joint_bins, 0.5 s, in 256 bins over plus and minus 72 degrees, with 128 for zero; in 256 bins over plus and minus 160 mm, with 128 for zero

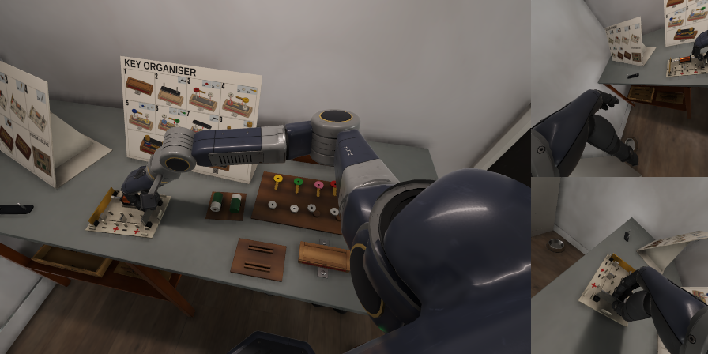R joints 28 75 -91 85 66 -46 14, 546 13 48, 5 7 -100, 66 74 9, 0, tips 14 40 124, 23 52 125, 7 53 126, -10 43 56, -22 42 51. L joints 94 92 -41 107 97 -101 16, 354 393 324, 0 0 -100, -100 0 0, 96, tips 15 12 123, 21 -106 124, 4 -106 125, -13 -107 122, -28 -104 102. Torso joints 508. Base. Head -34 50. Camera 97 -42 566, 54 -36 -76, -56 -83 0

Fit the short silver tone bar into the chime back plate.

128 126 126 129 119 130 134 0 128 128 128 128 128 128 128 128 128 128 128 128 128 128 128 128 128 128 128 128 128 128 255 128 128 128 128 128 128 128 128 128 128 128 128 128 128 128 128 128 128 128 128 128
